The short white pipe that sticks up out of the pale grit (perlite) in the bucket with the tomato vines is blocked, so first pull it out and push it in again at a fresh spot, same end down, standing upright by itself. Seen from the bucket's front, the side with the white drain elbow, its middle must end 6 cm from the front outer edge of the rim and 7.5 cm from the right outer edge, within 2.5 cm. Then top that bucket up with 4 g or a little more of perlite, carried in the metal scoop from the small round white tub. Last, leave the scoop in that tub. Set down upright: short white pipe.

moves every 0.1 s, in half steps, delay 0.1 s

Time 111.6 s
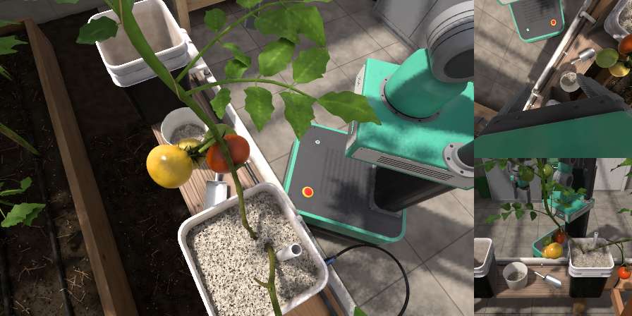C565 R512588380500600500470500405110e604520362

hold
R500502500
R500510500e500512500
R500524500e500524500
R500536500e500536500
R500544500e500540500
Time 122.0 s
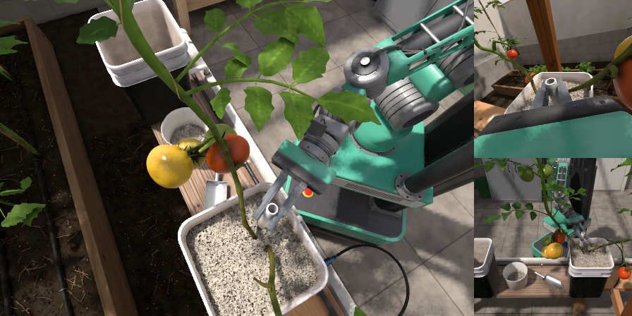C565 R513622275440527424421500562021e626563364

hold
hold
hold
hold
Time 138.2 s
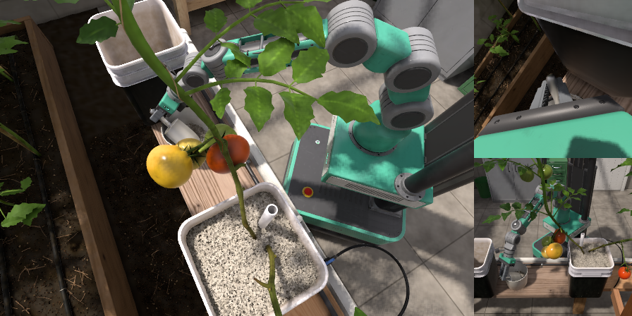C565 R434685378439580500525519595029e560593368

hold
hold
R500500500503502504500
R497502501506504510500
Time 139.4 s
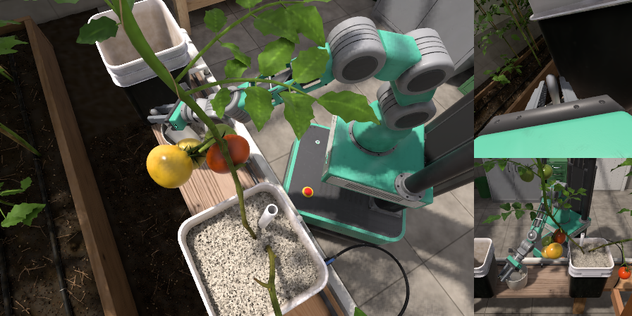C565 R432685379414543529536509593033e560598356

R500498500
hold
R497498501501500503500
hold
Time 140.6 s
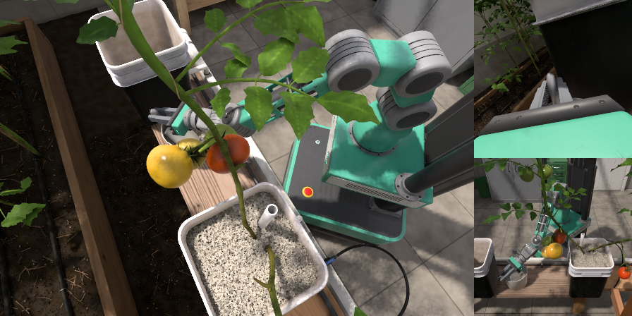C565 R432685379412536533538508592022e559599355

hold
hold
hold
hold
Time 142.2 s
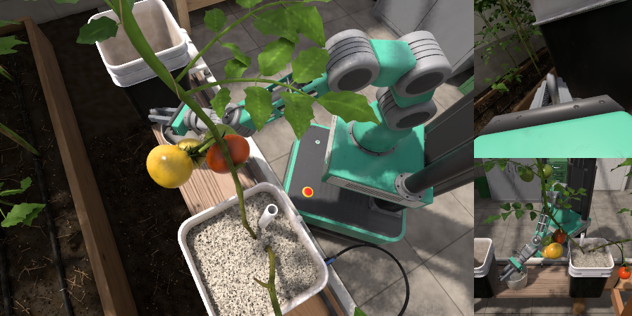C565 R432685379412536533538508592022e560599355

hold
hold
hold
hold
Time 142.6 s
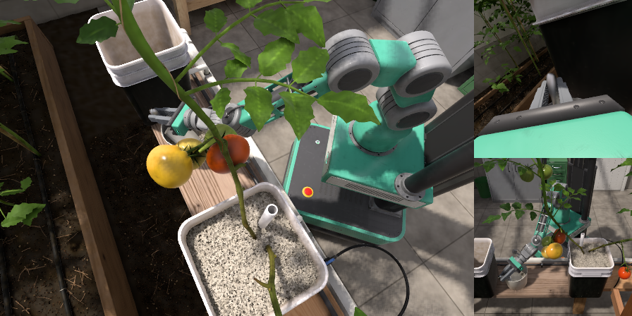C565 R432685379412536533538508592022e560599355

hold
hold
hold
hold
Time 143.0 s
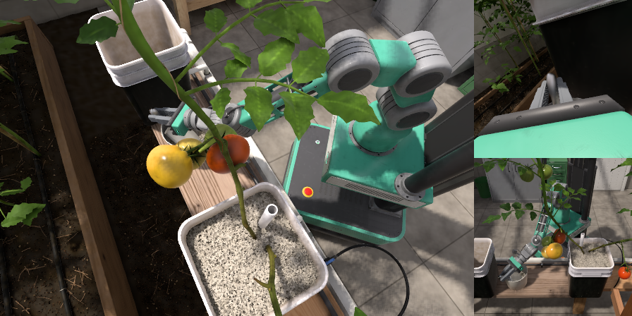C565 R432685379412536533538508592022e560599355

hold
hold
hold
hold
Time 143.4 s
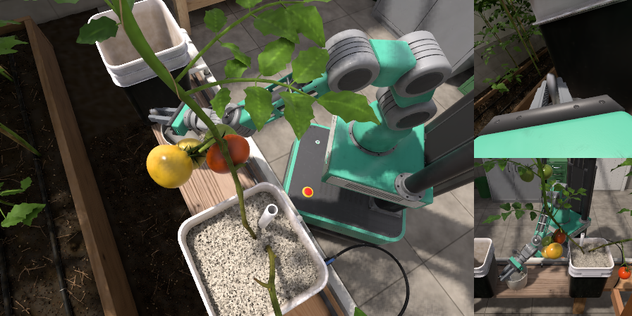C565 R432685379412536533538508592022e560599355

hold
hold
hold
hold
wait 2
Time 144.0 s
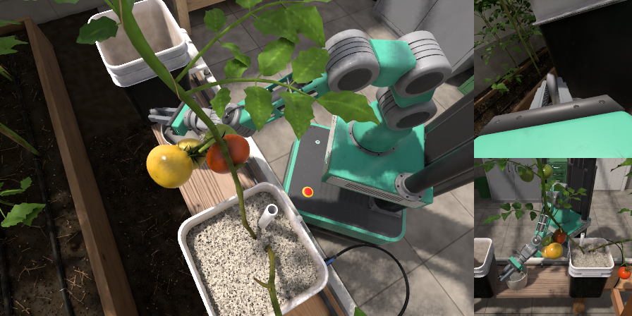C565 R432685379412536533538508592022e560599355

hold
hold
hold
hold
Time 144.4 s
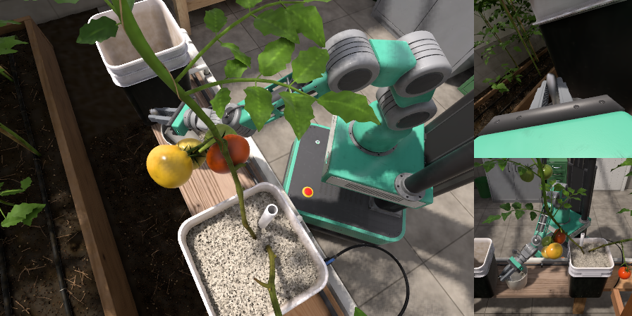C565 R432685379412536533538508592022e560599355

hold
hold
hold
hold
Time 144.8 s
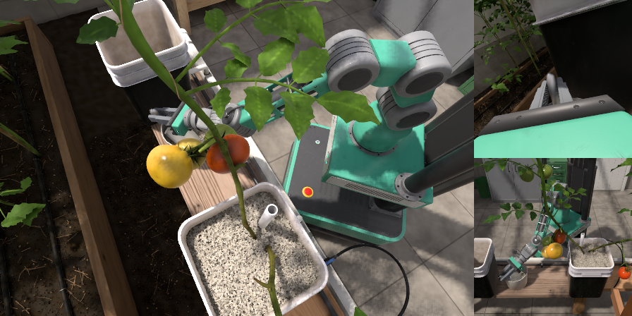C565 R432685379412536533538508592022e560599355

hold
hold
hold
hold
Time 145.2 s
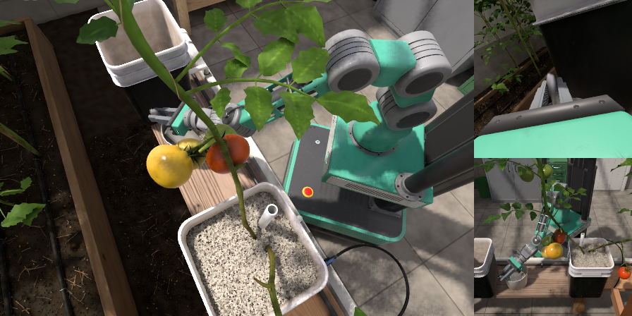C565 R432685379412536533538508592022e560599355

hold
hold
hold
hold
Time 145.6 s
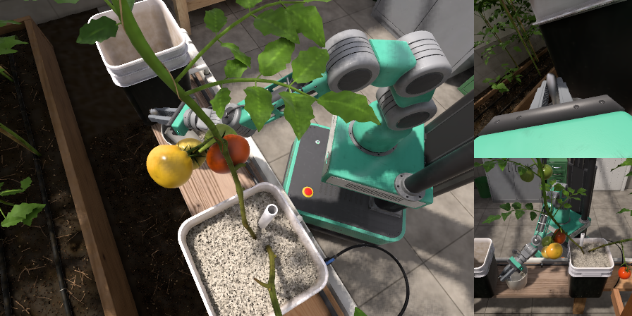C565 R432685379412536533538508592022e560599355

hold
hold
hold
hold
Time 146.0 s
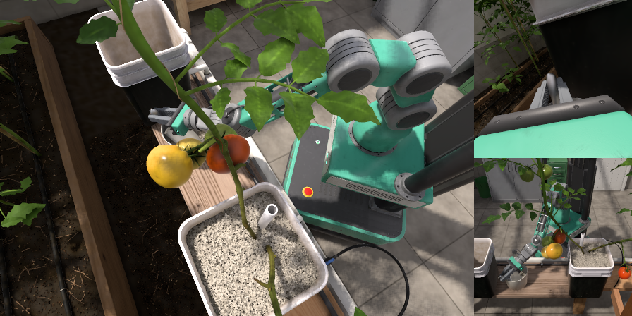C565 R432685379412536533538508592022e560599355

hold
hold
hold
hold
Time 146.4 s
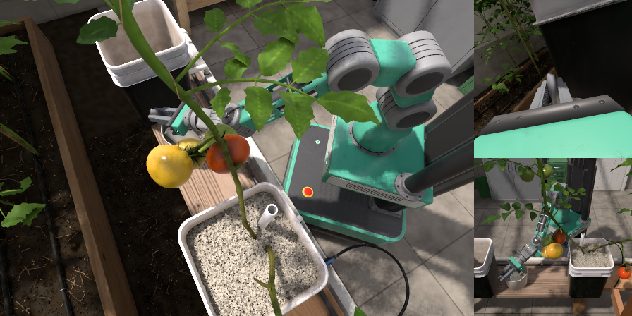C565 R432685379412536533538508592022e560599355

hold
hold
hold
hold
hold
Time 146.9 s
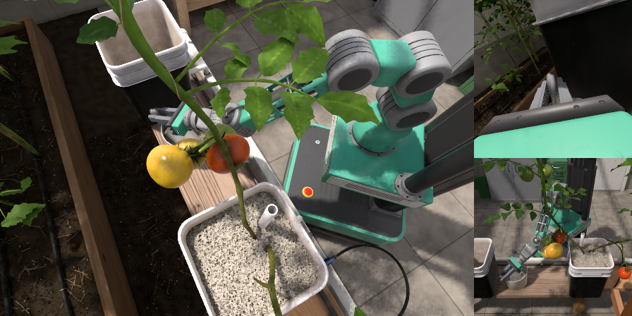C565 R432685379412536533538508592022e560599355

hold
hold
hold
hold
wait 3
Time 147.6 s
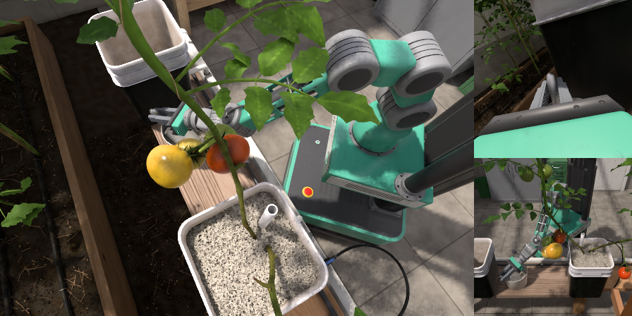C565 R432685379412536533538508592022e560599355

hold
hold
hold
hold
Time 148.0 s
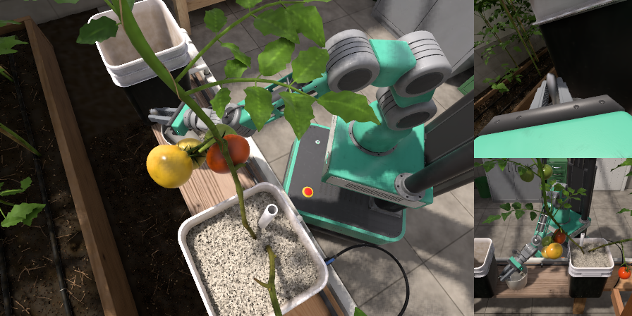C565 R432685379412536533538508592022e560599355

hold
hold
hold
hold
hold
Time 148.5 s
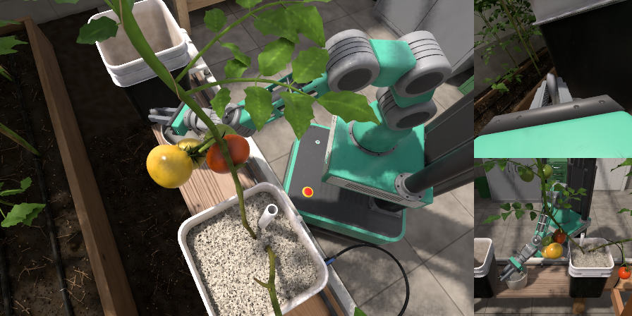C565 R432685379412536533538508592022e560599355

hold
hold
hold
hold
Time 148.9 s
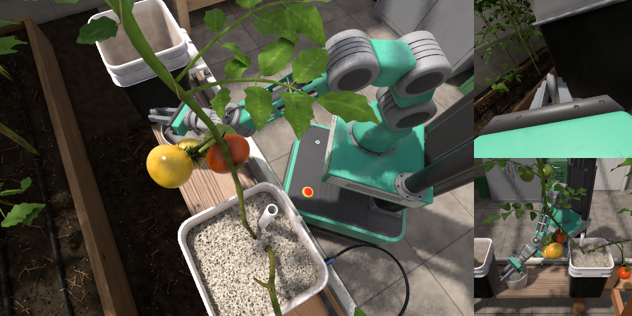C565 R432685379412536533538508592022e560599355

hold
hold
hold
hold
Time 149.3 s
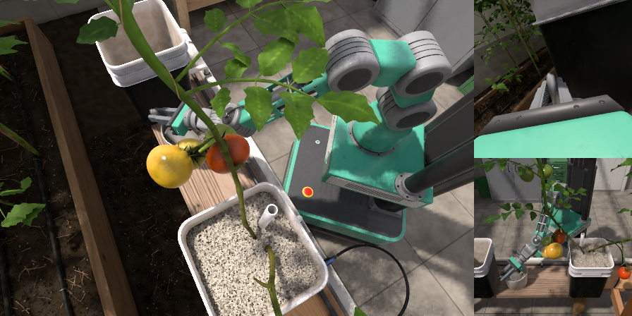C565 R432685379412536533538508592022e560599355

hold
hold
hold
hold
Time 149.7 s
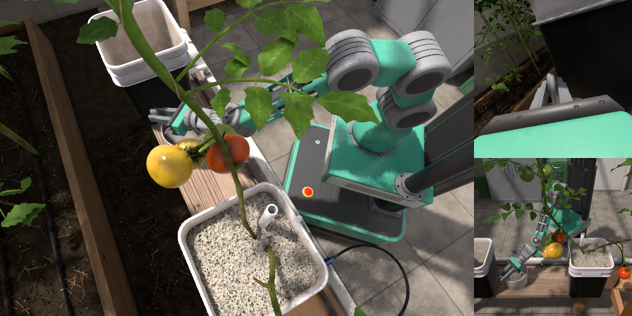C565 R432685379412536533538508592022e560599355

hold
hold
hold
hold
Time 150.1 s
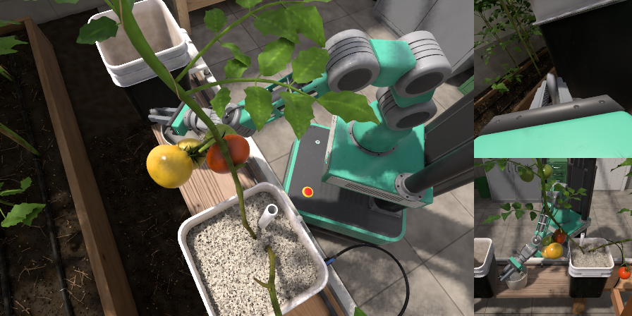C565 R432685379412536533538508592022e560599355

hold
hold
hold
hold
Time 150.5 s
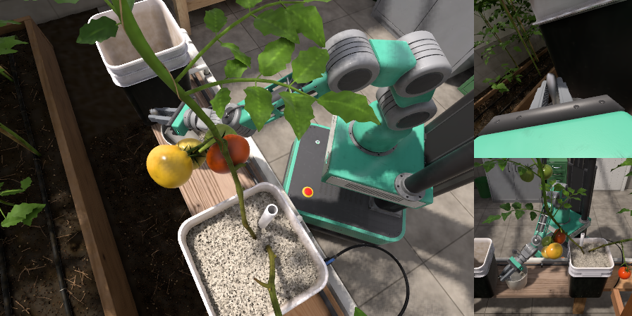C565 R432685379412536533538508592022e560599355

hold
hold
hold
hold
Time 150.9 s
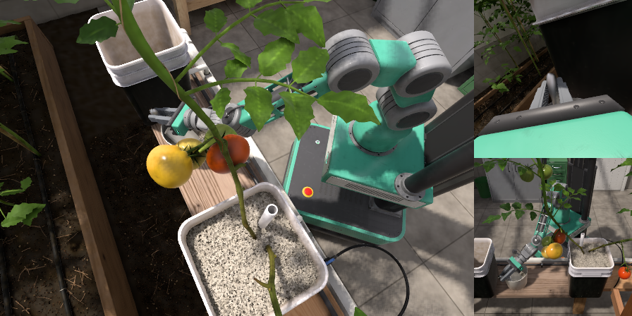C565 R432685379412536533538508592022e560599355

hold
hold
hold
hold
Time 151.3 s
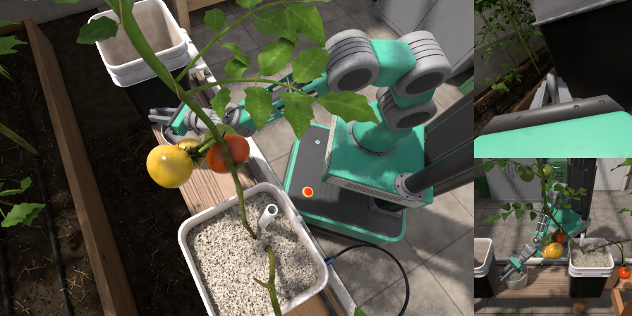C565 R432685379412536533538508592022e560599355

hold
hold
hold
hold
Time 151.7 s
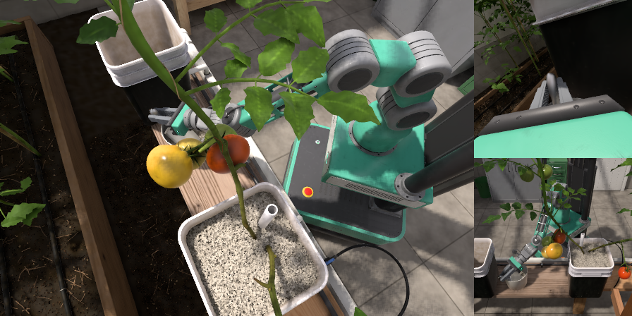C565 R432685379412536533538508592022e560599355

hold
hold
hold
hold
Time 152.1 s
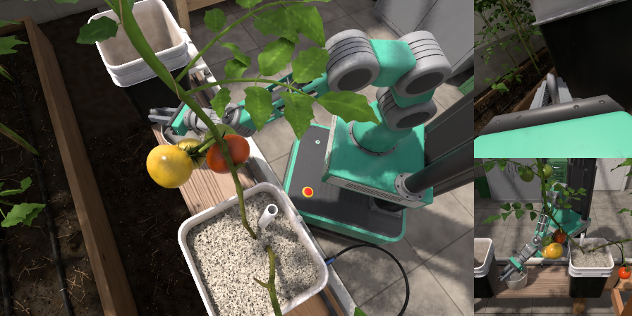C565 R432685379412536533538508592022e560599355

hold
hold
hold
hold
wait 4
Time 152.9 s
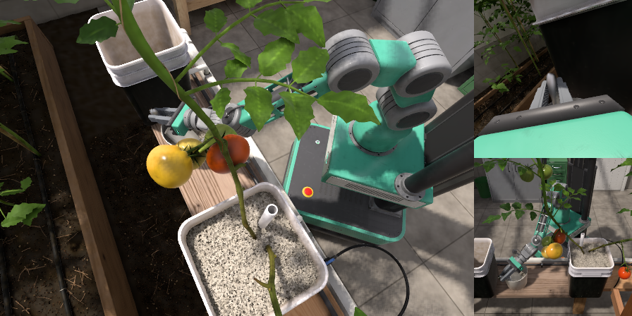C565 R432685379412536533538508592022e560599355

hold
hold
hold
hold
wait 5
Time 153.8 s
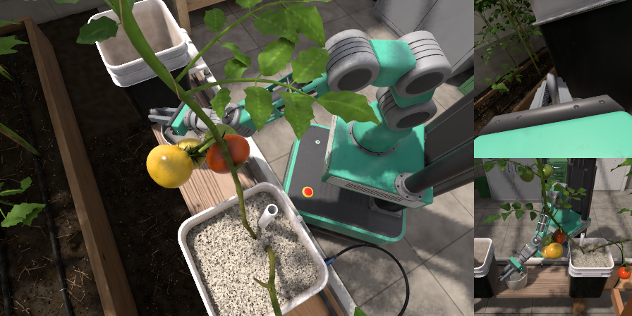C565 R432685379412536533538508592022e560599355

hold
hold
hold
hold
hold
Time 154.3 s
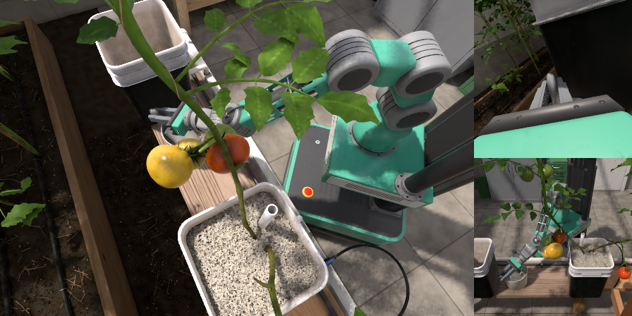C565 R432685379412536533538508592022e560599355

hold
hold
hold
hold
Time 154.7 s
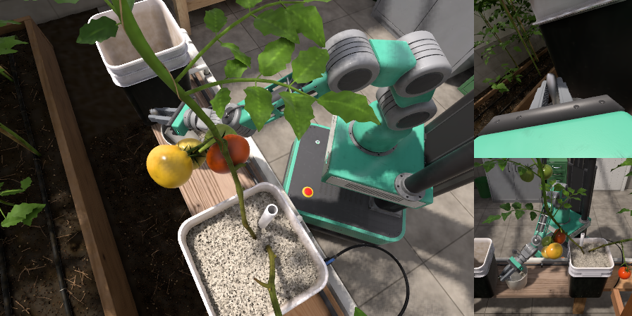C565 R432685379412536533538508592022e560599355

hold
hold
hold
hold
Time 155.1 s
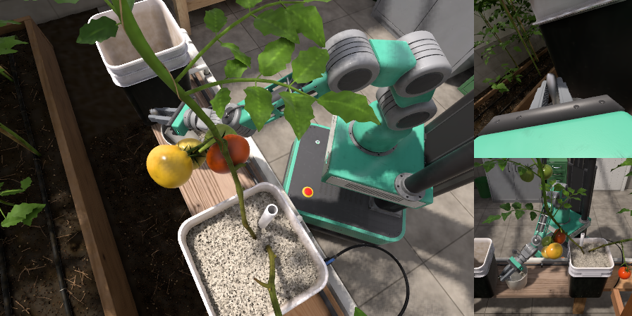C565 R432685379412536533538508592022e560599355

hold
hold
hold
hold
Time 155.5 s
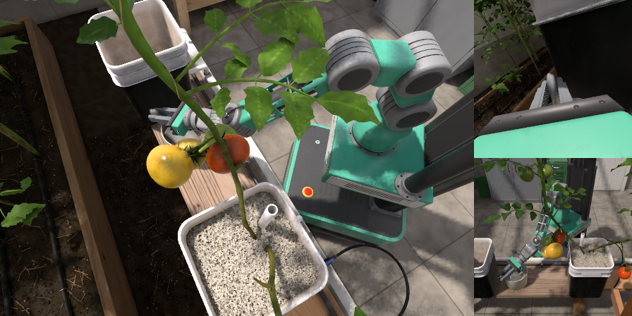C565 R432685379412536533538508592022e560599355

hold
hold
R500486500500496504500
R502470501501492512500
R501446503503488520500
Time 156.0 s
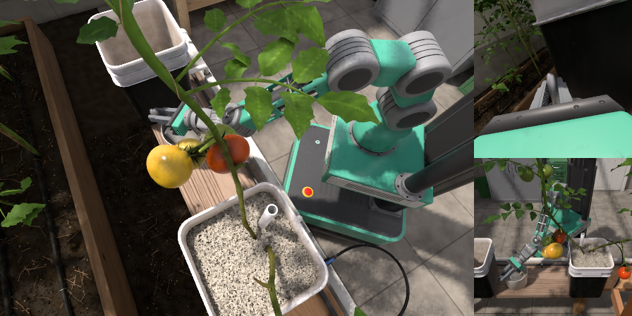C565 R432683379411534531536508593022e561598356

R503434504504484527500
R500428500509482531500
R502438496509484534500
R501462494510488530500
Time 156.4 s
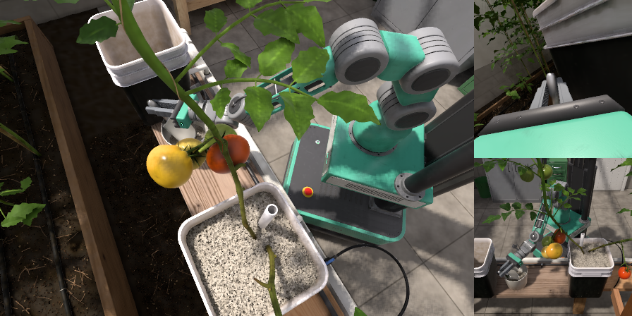C565 R432670379404515522524510597022e564596359

R501486494510492525500
R500514496506494514500
R501534498
R500542500498500499500
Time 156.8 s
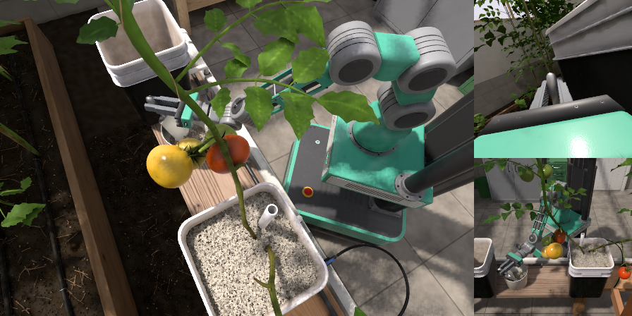C565 R432669378402501518518508598022e561601360

R500546500496500494500
R500544500494500481500
R499544502489500469500
R500544500486500461500
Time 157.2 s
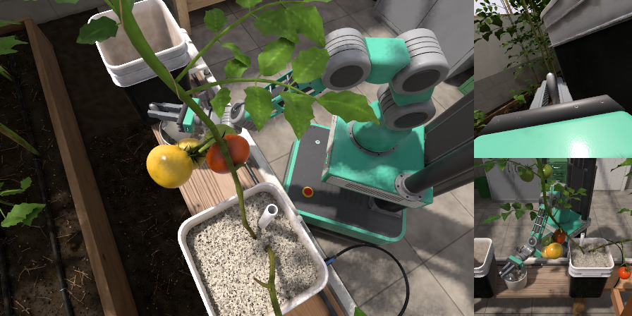C565 R432678378402509517518510598022e560601361

R503548499485500459500
R509540496487500460500
R512528495486500461500
R503514499484500460500
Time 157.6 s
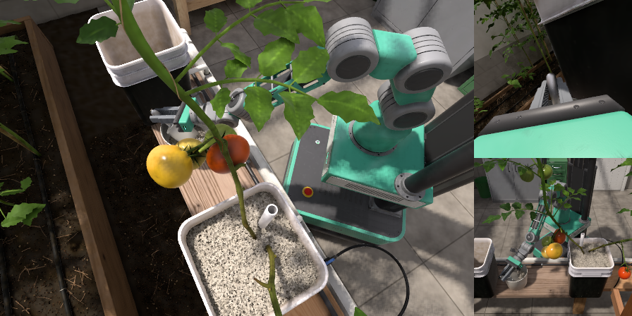C565 R433686378408536516522514597022e562596362

R489502503484500460500
R483496502484498460500
R480496499484498460500
R476492494486500461500
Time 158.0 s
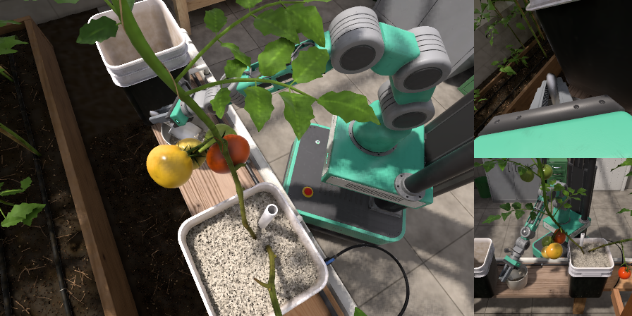C565 R431687378421561510526517595022e561593365

R471486487488498462500
R471476474490492468500
R476472468491486473500
R483474467492486480500
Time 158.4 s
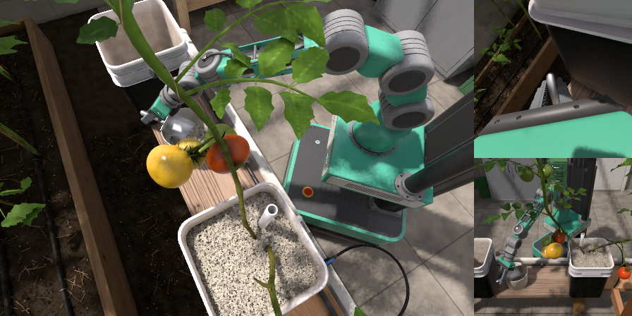C565 R425684374438578503527518595022e554598366

R489480474494488486500
R495490484497492492500
R498496495
hold
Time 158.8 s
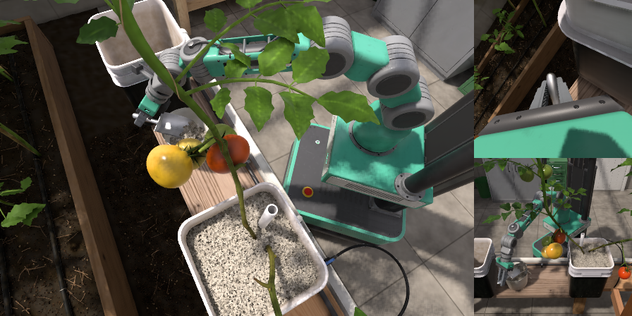C565 R423681370445583496521518596022e551601366

hold
hold
hold
hold
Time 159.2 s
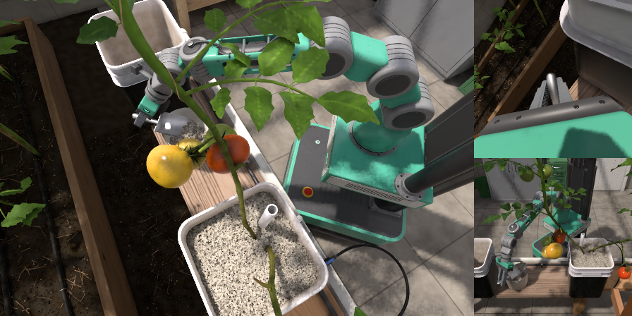C565 R423681370445583496521519596022e551601366

hold
hold
hold
hold
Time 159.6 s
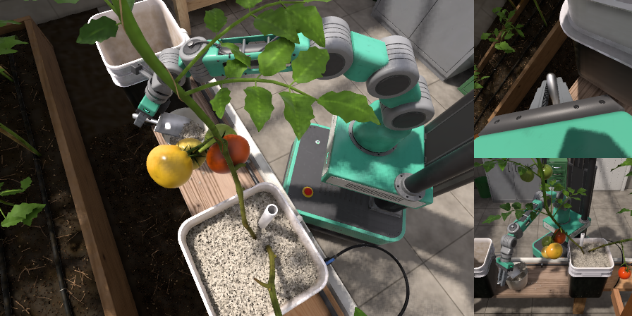C565 R423681370445583496521519596022e551601366

hold
hold
hold
hold
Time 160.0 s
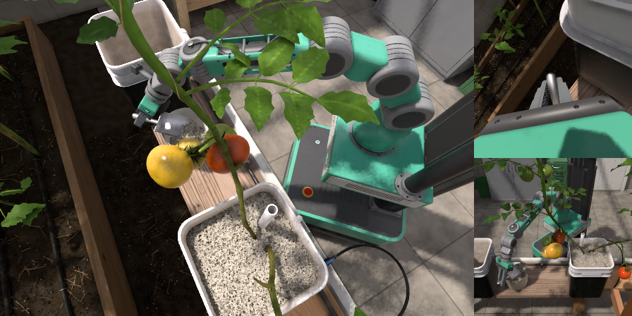C565 R423681370445583496521519596022e551601366

hold
hold
R510494498498500499500
R522490496498502499500
R545478492496506498500
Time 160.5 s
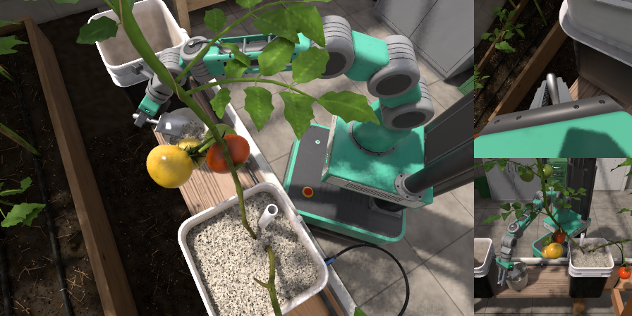C565 R425680370445583496522519596022e552599366

R565470486495508497500
R588458482493510496500
R608454479492512494500
R618450475492512494500
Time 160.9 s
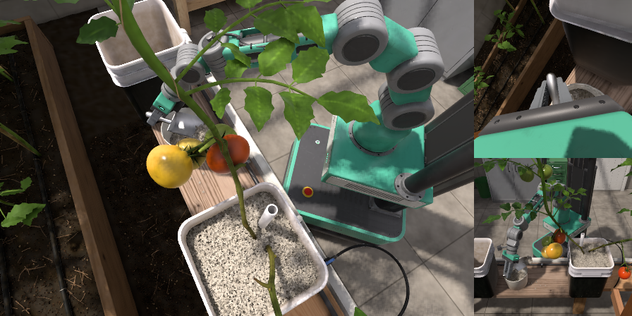C565 R441672366445583496529523593022e566584364

R620448476492512494500
R622448477492514494500
R623448475490514493500
R622448473490514493500
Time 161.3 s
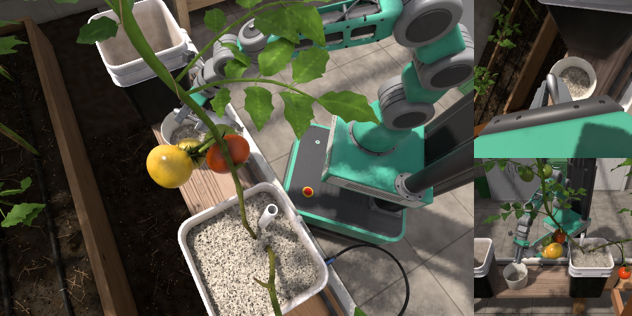C565 R466662362446584496538528588022e589571361

R618446471490514493500
R616444463491516495500
R611444454490518497500
R603444445492520498500
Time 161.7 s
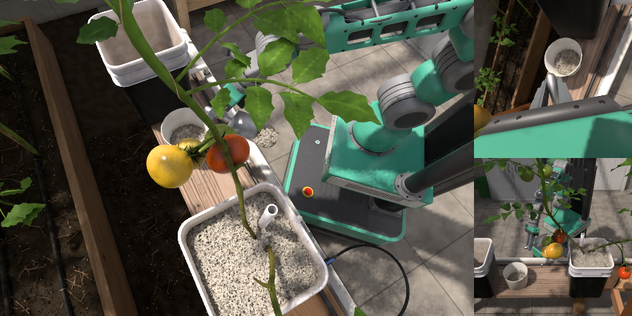C565 R489651355447585497547533582022e614566360

R594444436492522498500
R585444427494524499500
R578442419493526501500
R571444415492526503500
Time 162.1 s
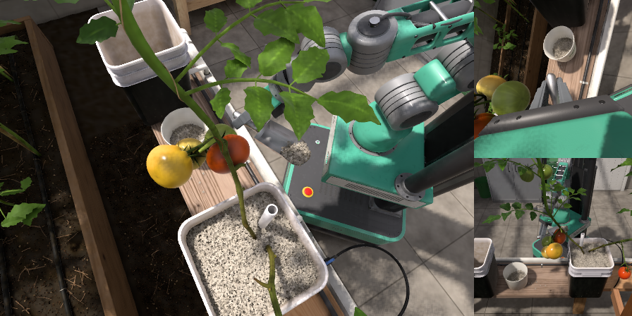C565 R507640341445584502559538571022e632567366

R563444413491528504500
R550448416493528505500
R535454419493526505500
R523456420492524507500
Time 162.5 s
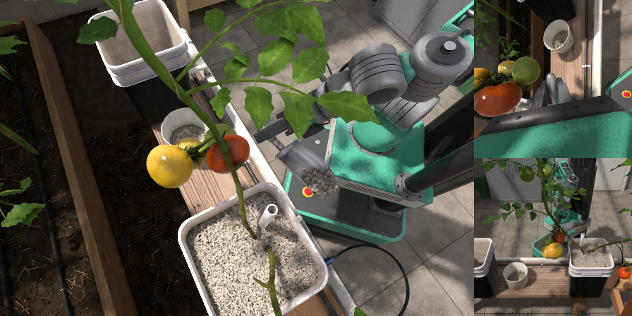C565 R517630324442581508569544557022e628566372

R516456421491526509500
R509458421491526509500
R503458420492526512500
R497460422494524512500
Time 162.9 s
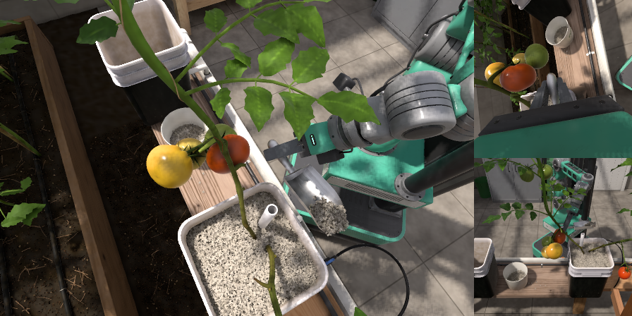C565 R520621308438578513575552541022e617564363

R491458426496518516500
R474454437504504522500
R453450451513488527500
R437450461520474531500
